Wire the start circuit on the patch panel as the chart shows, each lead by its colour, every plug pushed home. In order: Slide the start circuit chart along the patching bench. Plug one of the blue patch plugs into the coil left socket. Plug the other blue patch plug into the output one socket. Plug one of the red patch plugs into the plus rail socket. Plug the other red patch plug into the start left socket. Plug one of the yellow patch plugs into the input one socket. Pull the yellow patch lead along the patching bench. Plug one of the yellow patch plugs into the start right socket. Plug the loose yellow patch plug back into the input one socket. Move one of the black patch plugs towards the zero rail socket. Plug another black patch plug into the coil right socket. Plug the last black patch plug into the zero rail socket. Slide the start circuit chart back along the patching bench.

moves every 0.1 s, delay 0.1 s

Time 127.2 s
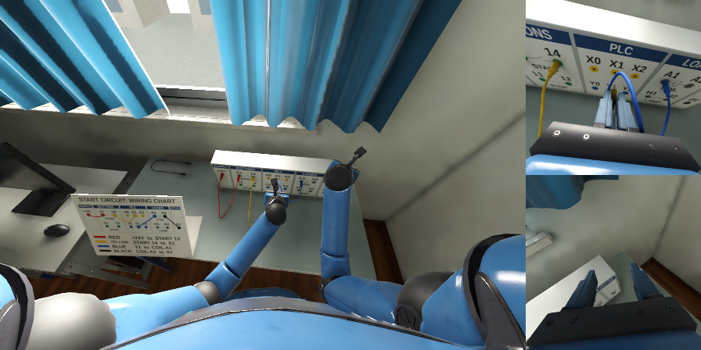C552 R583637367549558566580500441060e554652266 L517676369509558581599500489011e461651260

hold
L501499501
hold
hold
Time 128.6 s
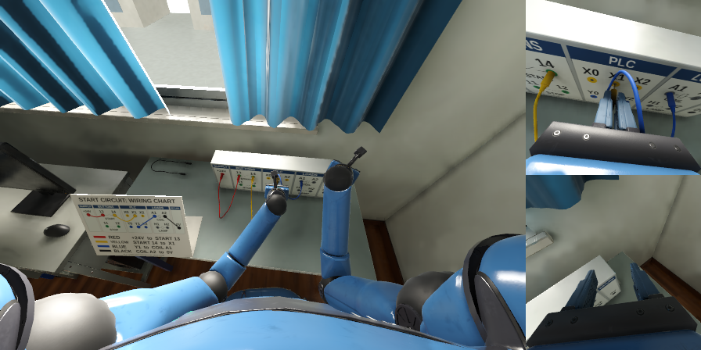C552 R583637367549558566580500441060e554652266 L518676375509560580599500489011e464649265

L500500507
L501500509
L501500510
L501499511
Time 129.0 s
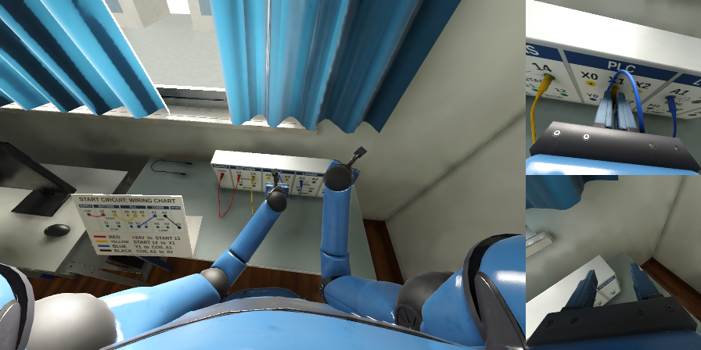C552 R583637368549558566580500441060e554652266 L518676378509560579599500489011e465648268

L501499512
hold
hold
L500499503
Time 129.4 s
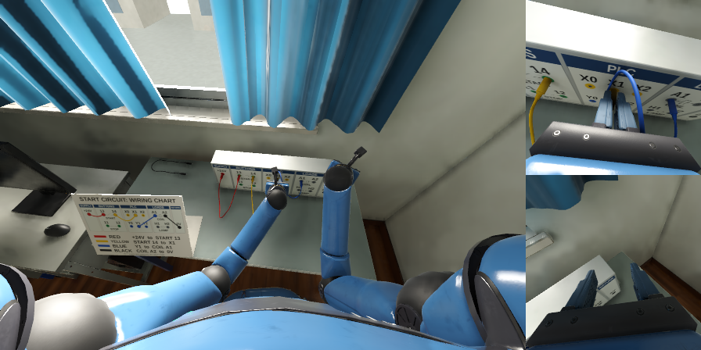C551 R583637368549558566580500441060e554652267 L518676379509561579599500489011e466648269

L499499498
hold
L499500498
hold
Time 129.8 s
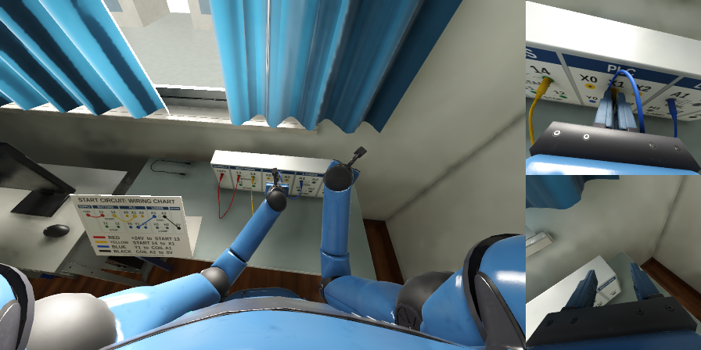C552 R583637367548558566580500441060e554652265 L518676378509560580599500489011e465648267

hold
L499500498500499501519
hold
hold
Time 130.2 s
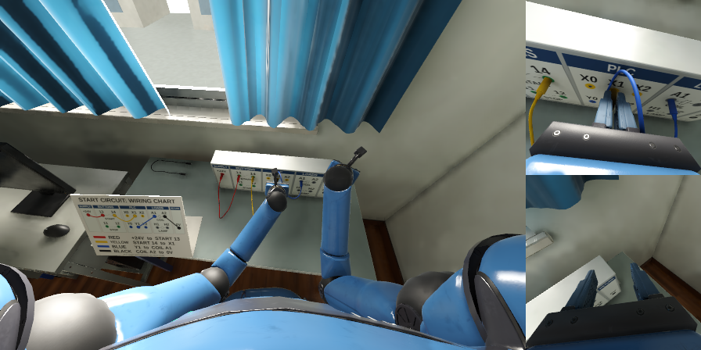C552 R583637367548558566580500441060e554652266 L518676378508559580599500489012e465648267

L500499499
L500499499
L500497495
L499494490
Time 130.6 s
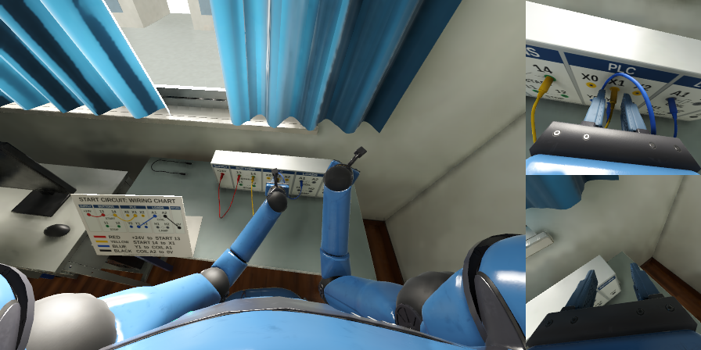C552 R583637367549558566580500441060e554652266 L518675378508560580599500490030e465648267

L498490486
L498489483
L498490480
L498491479
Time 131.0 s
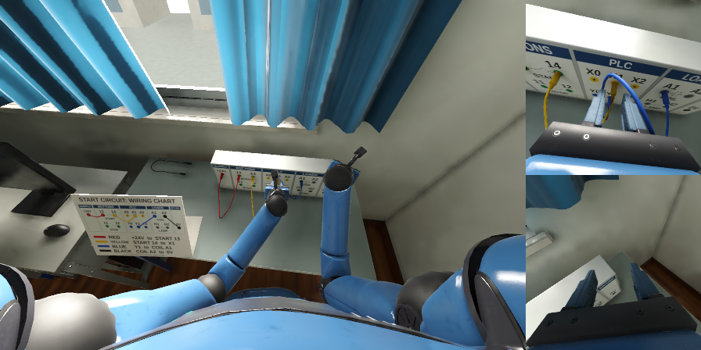C552 R583637367549558566580500441060e554652266 L517671371508559580599500489030e463650263

L498493478
L498495476
L497497475
L497499474
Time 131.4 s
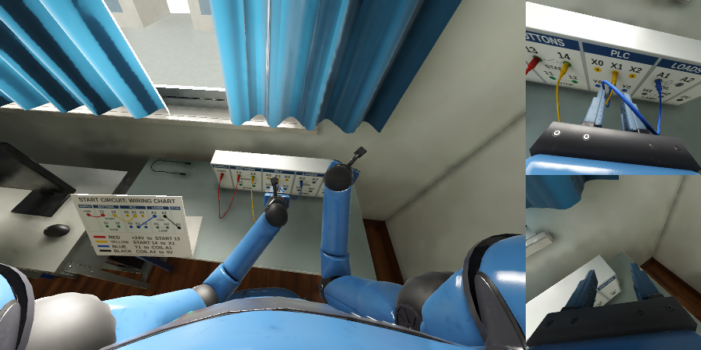C552 R583637367549558566580500441060e554652266 L516669361508560580599500489030e460652257

L497499476
L497499480
L498499486
L499500491
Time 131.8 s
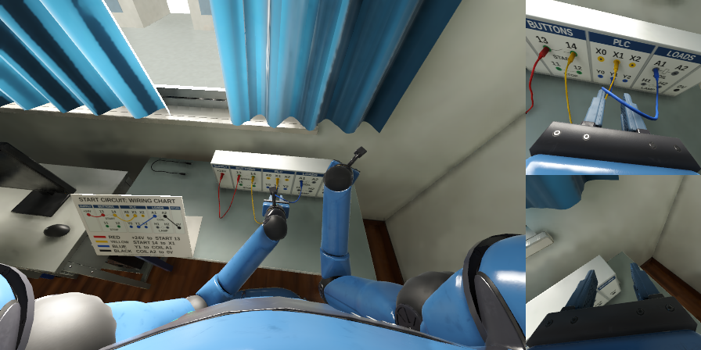C552 R583637367549558566580500441060e554652266 L515668351508559580599500489030e455653251

hold
hold
hold
L499502492497500500500
L498505483495500500500
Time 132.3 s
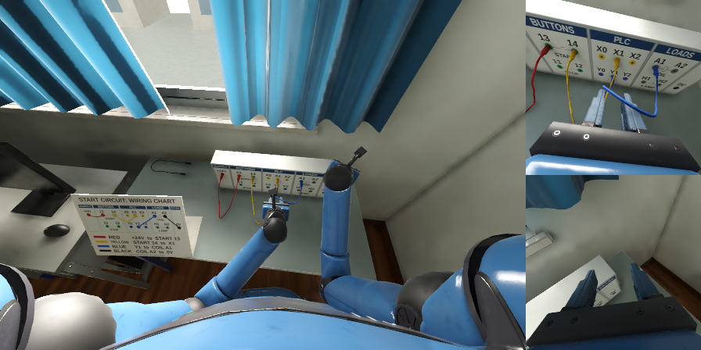C552 R583637367549558566580500441060e554652266 L515668349508560580599500490030e454653249

L498508477494500501500
L497508475493500501500
L497509473493500501500
L497509473493500501500
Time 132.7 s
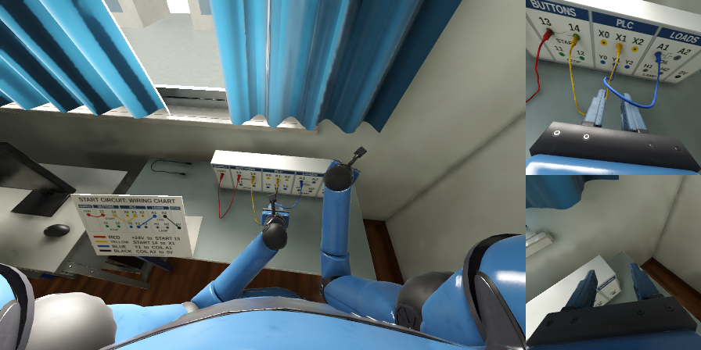C552 R583637367549558566580500441060e554652266 L514672339508567573599500489030e450654245

L497508476493500500500
L497507479494500500500
L498505485496500501500
L499503491497500501500
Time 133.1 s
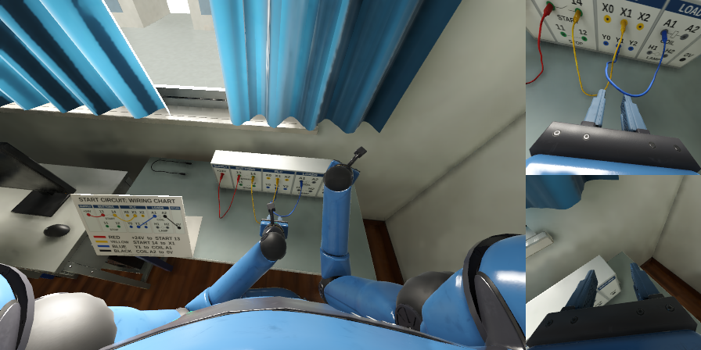C552 R583637367549558566580500441060e554652266 L513675330507573568599500489030e448654243

L500501496
hold
hold
hold
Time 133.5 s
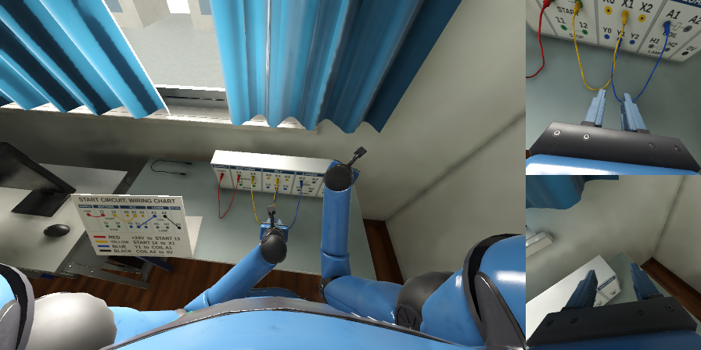C552 R583637367549558566580500441060e554652266 L512675327507575566599500489030e447654243

hold
hold
hold
hold
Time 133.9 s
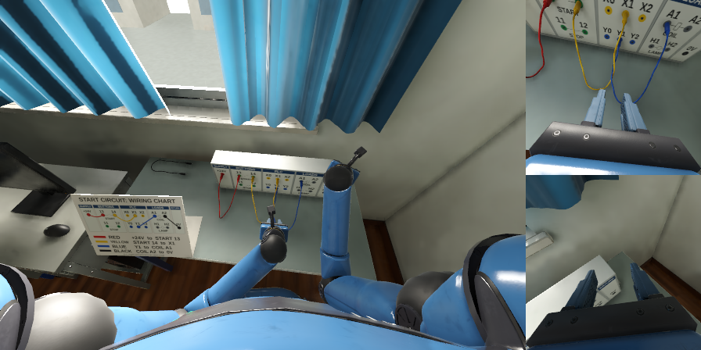C552 R583637367549558566580500441060e554652266 L512675327507575566599500489030e447654243

hold
hold
hold
hold
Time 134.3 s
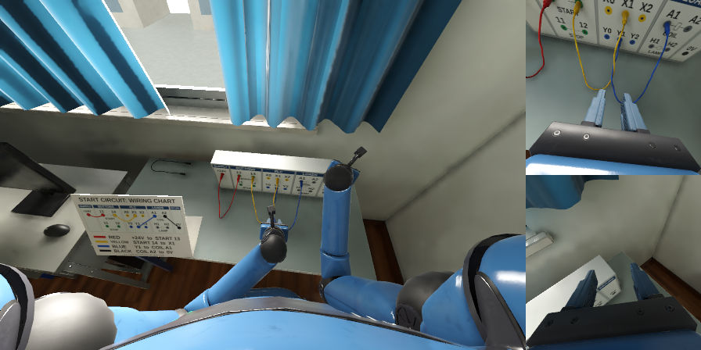C552 R583637367549558566580500441060e554652266 L512675327507575566599500489030e447654243

hold
R498493500505501498500 L489492506501498499530
R497487501510502496500 L477482513502496499500
R495481501514502495500 L469475517502494499500
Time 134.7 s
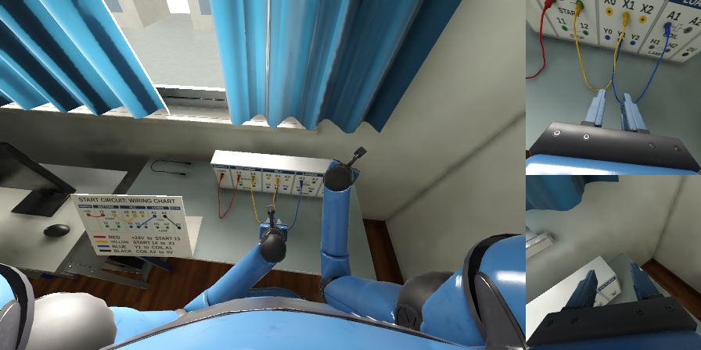C552 R582636367550555567580501440060e554652265 L510674328506575566600500491030e446654242

R494478501516502495500 L465472520503492499500
R493476501517501495500 L462470522504492499500
R493474501518500494500 L461469522504492499500
R492474500518499494500 L460468522504491500500
